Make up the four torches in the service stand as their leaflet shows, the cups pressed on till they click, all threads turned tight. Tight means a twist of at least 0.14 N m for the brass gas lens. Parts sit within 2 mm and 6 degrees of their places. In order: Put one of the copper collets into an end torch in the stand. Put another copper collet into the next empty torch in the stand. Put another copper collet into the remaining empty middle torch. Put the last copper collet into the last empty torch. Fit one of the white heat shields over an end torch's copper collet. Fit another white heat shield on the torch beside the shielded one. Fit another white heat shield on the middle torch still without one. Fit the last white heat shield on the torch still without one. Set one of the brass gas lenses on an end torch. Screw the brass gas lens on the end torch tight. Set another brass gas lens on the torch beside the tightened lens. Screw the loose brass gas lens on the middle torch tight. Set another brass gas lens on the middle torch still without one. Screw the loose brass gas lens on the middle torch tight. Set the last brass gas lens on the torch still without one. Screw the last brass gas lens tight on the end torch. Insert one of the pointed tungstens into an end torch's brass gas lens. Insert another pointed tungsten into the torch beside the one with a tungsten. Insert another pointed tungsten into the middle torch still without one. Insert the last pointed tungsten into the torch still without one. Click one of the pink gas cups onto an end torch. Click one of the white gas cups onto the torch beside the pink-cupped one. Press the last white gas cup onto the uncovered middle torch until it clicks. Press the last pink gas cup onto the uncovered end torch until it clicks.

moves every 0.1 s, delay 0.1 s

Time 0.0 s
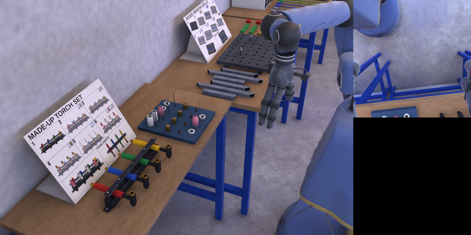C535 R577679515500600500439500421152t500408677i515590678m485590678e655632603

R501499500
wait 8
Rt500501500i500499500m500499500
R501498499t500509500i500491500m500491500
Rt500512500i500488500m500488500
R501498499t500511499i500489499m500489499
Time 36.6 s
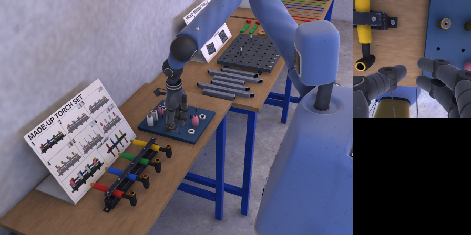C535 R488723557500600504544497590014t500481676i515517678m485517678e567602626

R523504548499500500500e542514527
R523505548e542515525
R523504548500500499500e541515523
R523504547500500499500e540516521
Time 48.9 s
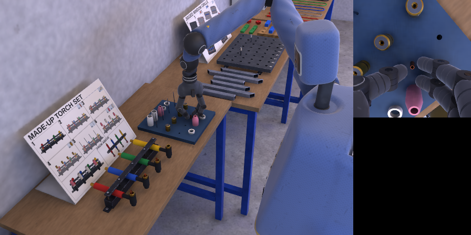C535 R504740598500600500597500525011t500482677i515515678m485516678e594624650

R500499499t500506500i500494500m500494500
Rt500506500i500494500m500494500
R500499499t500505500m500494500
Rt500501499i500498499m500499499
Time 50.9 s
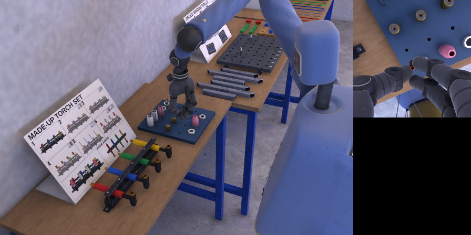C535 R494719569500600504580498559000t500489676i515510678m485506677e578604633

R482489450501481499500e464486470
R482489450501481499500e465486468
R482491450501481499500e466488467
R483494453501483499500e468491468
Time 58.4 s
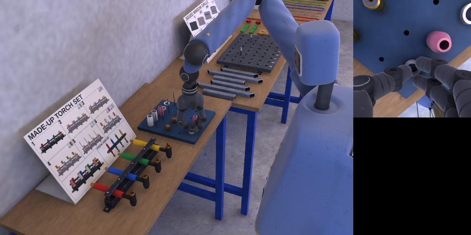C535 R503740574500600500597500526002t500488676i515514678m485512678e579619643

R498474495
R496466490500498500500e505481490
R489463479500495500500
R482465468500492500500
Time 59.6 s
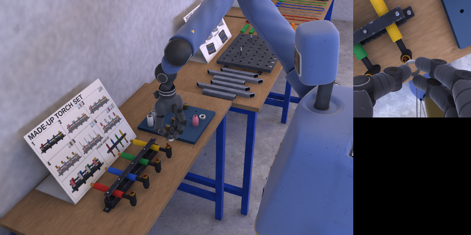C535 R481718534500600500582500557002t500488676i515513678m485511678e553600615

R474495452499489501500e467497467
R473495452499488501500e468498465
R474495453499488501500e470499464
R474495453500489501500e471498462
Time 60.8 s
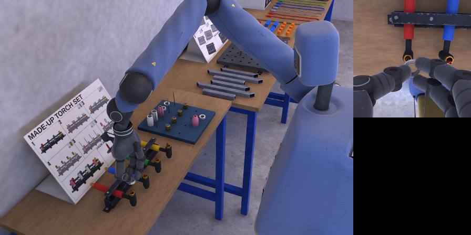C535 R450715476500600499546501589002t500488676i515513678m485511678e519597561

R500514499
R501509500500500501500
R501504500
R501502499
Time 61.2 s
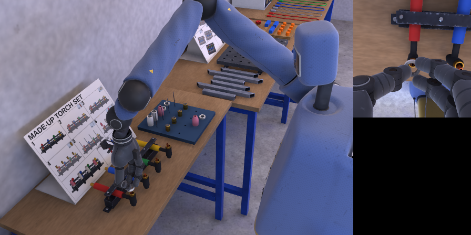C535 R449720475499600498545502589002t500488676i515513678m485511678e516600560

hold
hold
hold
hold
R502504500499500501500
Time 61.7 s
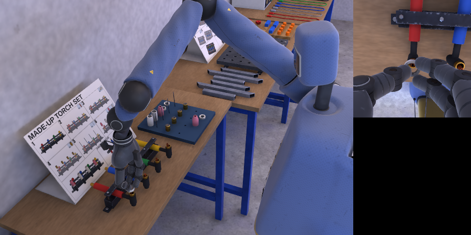C535 R449721475499600498545502589002t500488676i515513678m485511678e515600560

R503510500
R503511500499500501500
R501509499
R501506499
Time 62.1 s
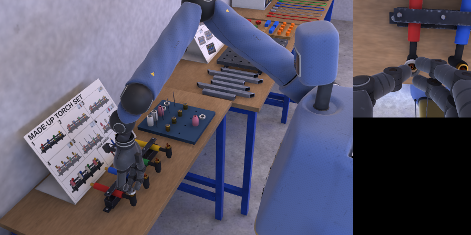C535 R450724475498600497545504589002t500488676i515513678m485511678e514603563

R501505499
R500505499
R500505499
hold
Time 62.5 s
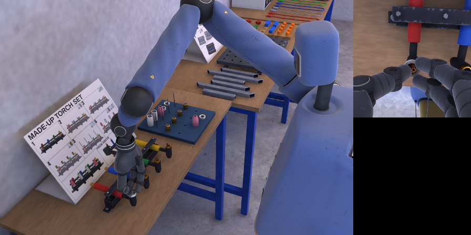C535 R450727475498600497545504589002t500488676i515513678m485511678e513604563

hold
R501500499
R501499499t500503499i500498499m500498499
Rt500498500i500501500m500502500
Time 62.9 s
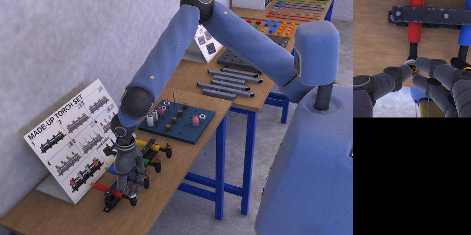C535 R450727475498600497545504589002t500488676i515513678m485511678e513605563

Rt500494500i500503500m500505500
Ri500504500m500506500
R501498500t500494500
R501491499m500502500
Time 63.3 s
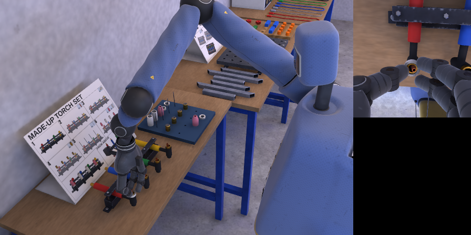C535 R450727475498600497545504589011t500483676i515516678m485516678e513605563

R501482500t500499500
R502472502
R505468507500499500500t500501500
R513476522501498500500
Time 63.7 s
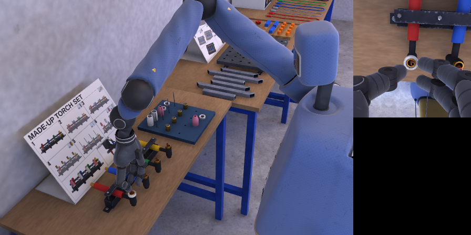C535 R451719476498600497545504589014t500481676i515517678m485517678e516601564

R522488537501497500500e524488531
R527498545500497499500e526493540
R527502547500497499500
R527504547501497499500
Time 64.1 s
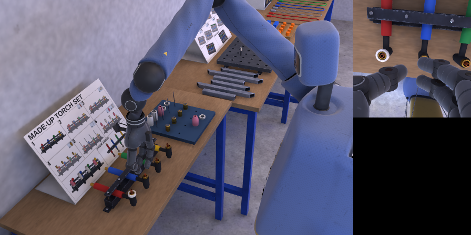C535 R459715492497600497541504591013t500481676i515517678m485517678e526595576

R527504546501496499500
R527505545501496499500
R527505545501497499500e530500536
R527504545501497499500e532500534
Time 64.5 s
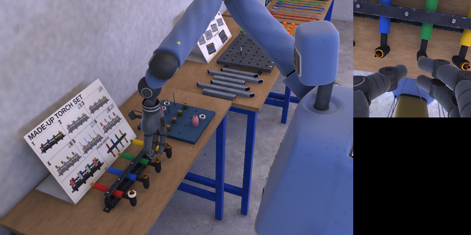C535 R470717513498600498536503593013t500481676i515517678m485517678e537596594

R527504546501497499500e533502535
R527504546501497499500e533504534
R527504546501496499500e535504533
R527504545501496499500e536505531
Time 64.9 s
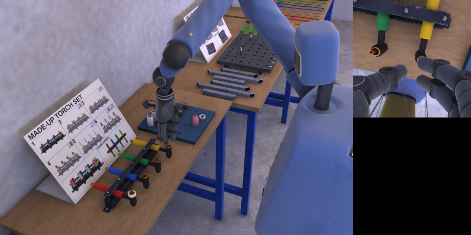C535 R481719533498600498532503595013t500481676i515517678m485517678e552596610

R527505545501497499500e537506530
R527505546501497499500e538507529
R526504546501497500500
R527504545501497500500
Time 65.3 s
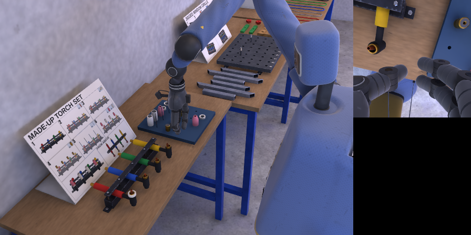C535 R492722554499600498527502596013t500481676i515517678m485517678e568598623

R527504545502497499500e540510524
R527504545502496499500e540509521
R526504545501496499500e541511521
R527504546501497499500e542513521
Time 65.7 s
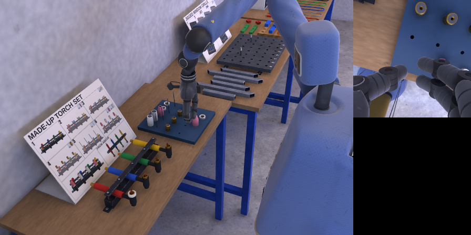C535 R503724574499600499522502598013t500481676i515517678m485517678e586603635

R527504546502497499500e541514518
R525504542502497499500e539514516
R522503537501497499500e534514513
R515505525e522511510
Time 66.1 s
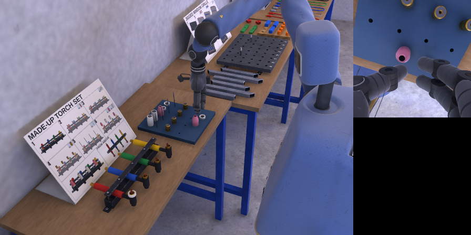C535 R513726594499600499517501598013t500481676i515517678m485517678e604609643

R509506514
R504505505
R501502501
R501499499501499500500
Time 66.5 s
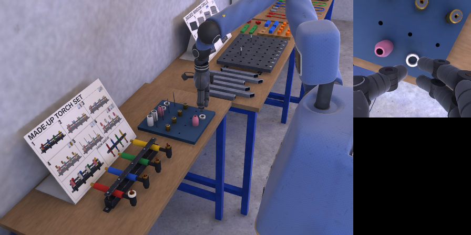C535 R517729600500600499516501599013t500482676i515517678m485517678e611612647

hold
hold
R500499499
R499500499
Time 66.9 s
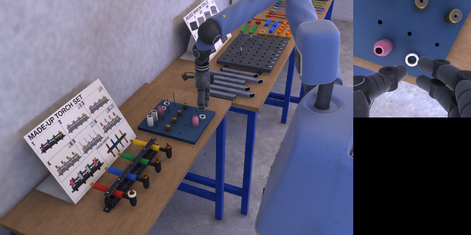C535 R517729600500600500515500599013t500482676i515517678m485517678e611612647

R500506499
R500513499
R500518499
R500519499
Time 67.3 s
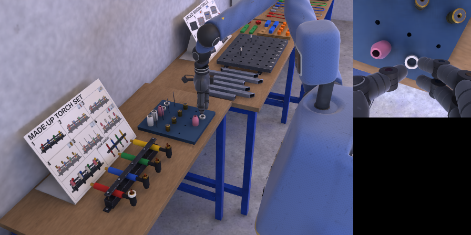C535 R517732600500600500515500599013t500481676i515517678m485517678e610614647

R501516498
R501510498t500503500i500496500m500496500e498505502
R501505499t500504500
R500501499i500495500m500495500
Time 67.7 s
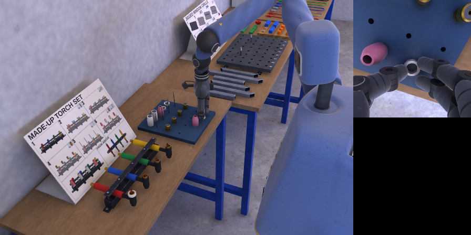C535 R517740600500600500515500599010t500483676i515516678m485516678e607617649

Rt500504500i500495500m500495500
Rt500504500i500500499m500495500
Ri500501500m500501500
Rt500504501m500501500
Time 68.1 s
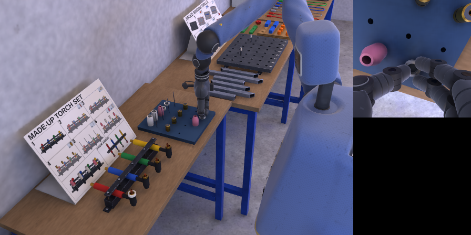C535 R517740600500600500515500599003t500487676i515514678m485512679e607617649

Rt500504500
Rt500500499i500498499m500496499
R500499499t500502498i500495498m500493498
R500493499t500503498i500494498
R500484498
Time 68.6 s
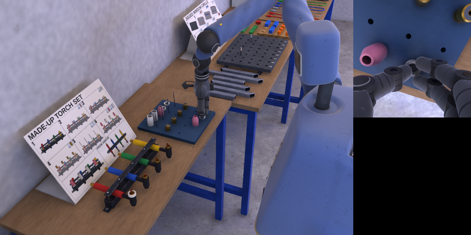C535 R517739600500600500515500599002t500488676i515514678m485512678e607617649

R498472494500501500500t500503499i500497499m500496498
R495464489
R487466476500502500500e489478485
R479473463500503500500t500504498m500496498
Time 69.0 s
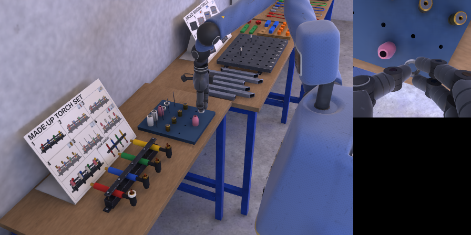C535 R515728598499600500517500599002t500487676i515513678m485511678e609612646

R474483454500504499500m500496499
R472491451500504500500e458487483
R472494450499504500500t500505498i500497499e457488481
R473493451499504500500m500495498e458490480
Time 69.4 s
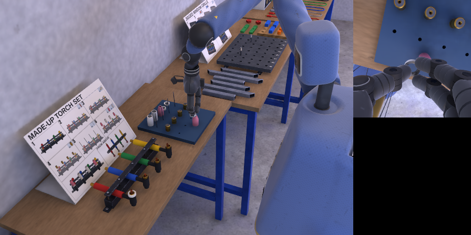C535 R504722578500600500522500598002t500487676i515513678m485511678e594603637

R473493451499504501500e459492480
R473494450499504501500e460493479
R472494450499504501500e459494477
R472494450499504501500e459496475
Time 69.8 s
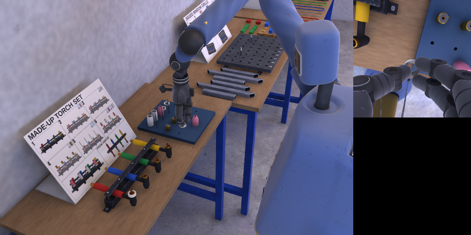C535 R493719557500600500528500596002t500487676i515513678m485511678e575597626

R473494451499504501500e461497474
R472494451499504501500e462498472
R472493450499504501500e462499471
R473494450499504501500e463500470
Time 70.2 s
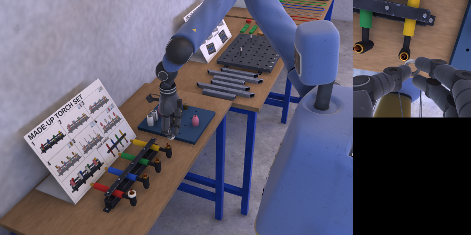C535 R482717536500600500534501594002t500487676i515513678m485511678e557595613

R473494451499504500500e465500468
R473494451499504500500e465501467
R472494451499504501500t500503499i500498499m500496499e467502466
R473494451499504501500t500504498m500496498
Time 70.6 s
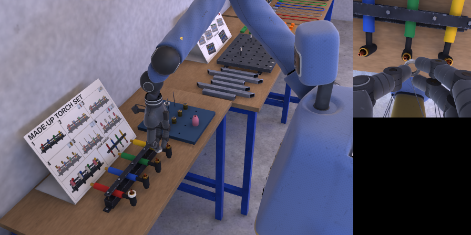C535 R470715515500600499539501592002t500487676i515513678m485511678e542594597

R475497453500504501500
R477501458500504501500i500497499
R485510472i500498499
R494517488
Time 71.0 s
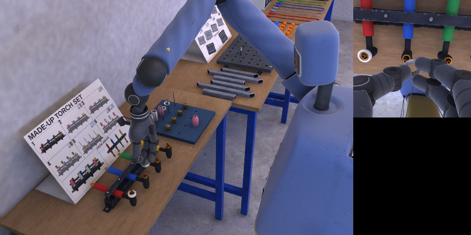C535 R461714498500600499544501590002t500487676i515513678m485511678e529595581

R500515498i500497499
R501509500t500504499i500498499
R501504499
R501502499
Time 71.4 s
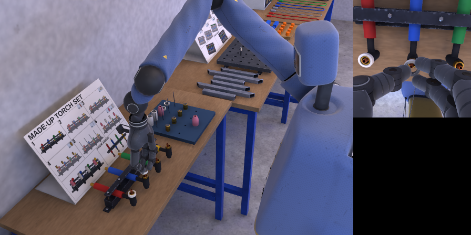C535 R460720495499600498545502590002t500487676i515513678m485511678e525598579

Rm500497499
R500499499
hold
hold
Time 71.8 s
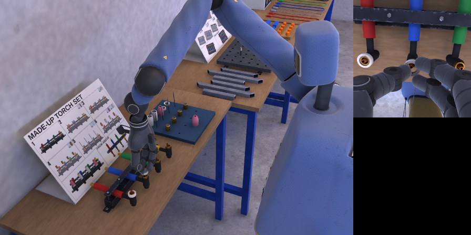C535 R460721495499600498545502590002t500487677i515513677m485511678e525599580

R501505499499500500500
R501510500498500500500
R501510500
R501507499e497504502
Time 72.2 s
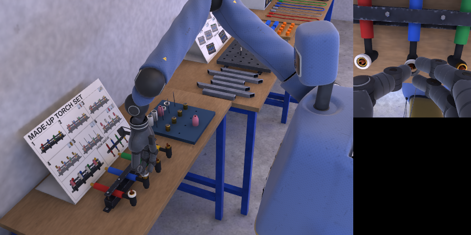C535 R460724496499600497545503589002t500487677i515513678m485511678e524601582

R501506498e498503500
R501505498e497504500
R501505499e497505501
R500504499e497504501
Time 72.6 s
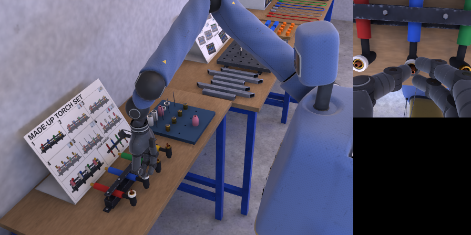C535 R460726495499600497544503589002t500487677i515513678m485511678e523602582

R500503499e498503501
hold
Rt500504498i500497499m500496498
Rt500505498m500495498
Ri500496499
R500500499t500502499i500498500m500498499
Rt500498500i500501500m500502500
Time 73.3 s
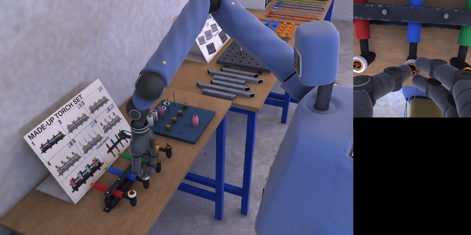C535 R460727495499600496544504589002t500488676i515513678m485511678e523603582

Rt500494500i500503500m500506500
Ri500504500m500506500
Rt500494501
R501498498t500495501
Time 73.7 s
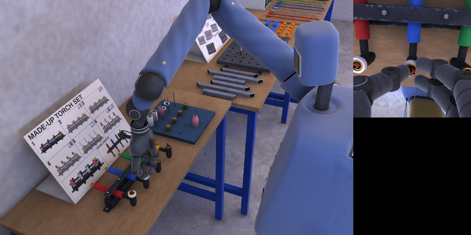C535 R460727496499600496545504589009t500484676i515515678m485515678e523603582

R501490498
R500482499t500499500
R501473503500501500500t500501500
R502469510500502500500t500502500
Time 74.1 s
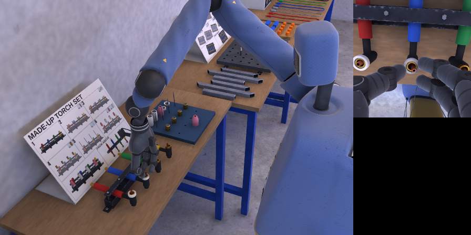C535 R460724496499600496545504589015t500479677i515517678m485517678e524601582

R504475527500503500500
R507486544500505499500
R508494553501506499500e526498533
R508496554501506499500e527498531
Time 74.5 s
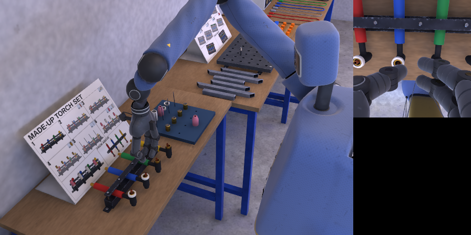C535 R461714507499600496549504587013t500481677i515517678m485517678e533597590

R508495552501506499500e527499530
R508495551501506500500e527501529
R508496552501506500500e527502528
R509496552501506499500
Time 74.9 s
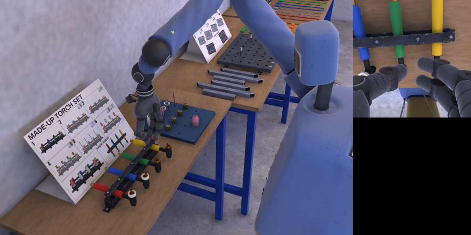C535 R464713530499600497556503582013t500481677i515517678m485517678e545596604

R508495553501506499500
R508495552502506499500
R508495552502506500500e526502520
R508496552501506500500e526502518
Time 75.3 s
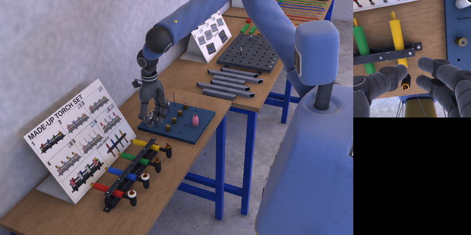C535 R467711554500600497564503577013t500481677i515517678m485517678e557598615

R508496553501506500500
R508496553502506499500
R508495552502506499500
R508495551501506500500
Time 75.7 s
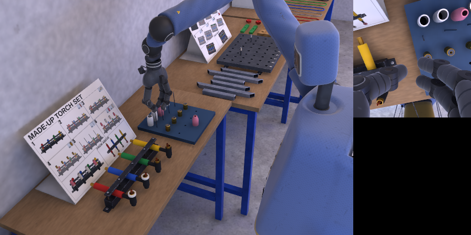C535 R470710577500600498570502571013t500481677i515517678m485517678e568599624

R508495552501506500500e521503513
R509495553502506500500
R508495552502506500500
R508496552502506499500
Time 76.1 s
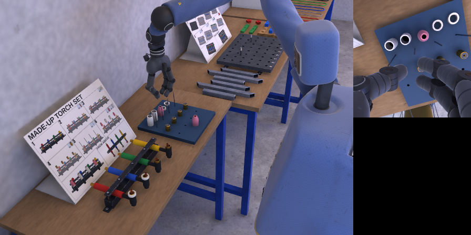C535 R472708600499600498576502565013t500481677i515517678m485517678e578600630

R508498552502506499500e511505508
R507502550502505500500e510507508
R506515540501504500500e505513511
R504530527501503500500e499519514
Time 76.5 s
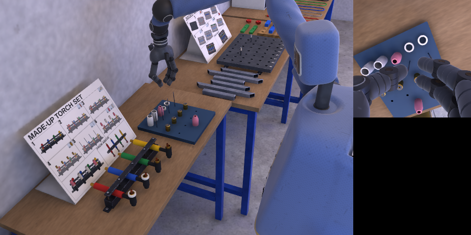C535 R475708623500600499581501558013t500481677i515517678m485517678e584603634

R502538513e495521514
R501536502e494520512
R501528498e495516509
R501519498
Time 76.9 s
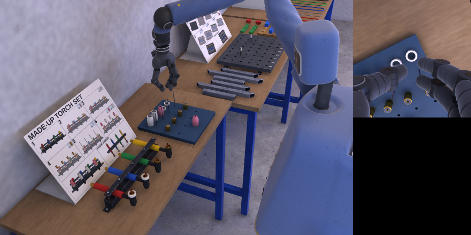C535 R476723631500600499583500556013t500481677i515517678m485517678e583610639

R500510498
R500504498
hold
hold
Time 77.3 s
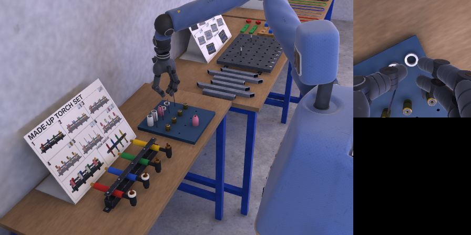C535 R476729631500600500583500556013t500481677i515517678m485517678e582613641

hold
hold
R500506499
R499513499
R499519499
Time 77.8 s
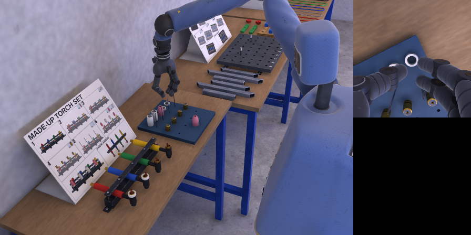C535 R476730631500600500583500556013t500481677i515517678m485517678e582614641

R500519499
R501516498
R501510498t500505500i500496500m500496500
R500505498i500495500m500495500
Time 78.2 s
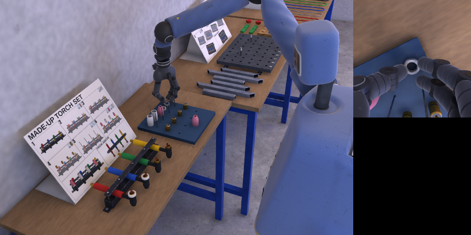C535 R476738631500600500583500556013t500481677i515517678m485517678e580618643

R500501499t500506500m500495500
Rt500505500i500499500m500495500
Rt500506500m500499500
Rt500502499i500497499m500498499
